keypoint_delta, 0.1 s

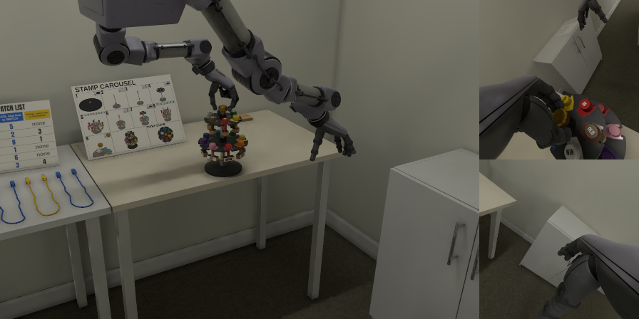R 283 617 1436, 0 100 0, 87 0 49, 96, tips 15 -12 123, 26 105 124, 5 106 125, -16 106 122, -40 102 103. L -56 559 1722, -4 100 0, -100 -4 -1, 37, tips 15 -21 124, 23 -73 125, 5 -73 125, -11 -40 66, -27 -37 59. Base. Camera 1608, 0 41 91, 100 -1 0

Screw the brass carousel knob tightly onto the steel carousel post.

R500500500500500499500500499 L500500500514502474493499522t500500500i500500500m500500500r500500500l500499499 B500500500
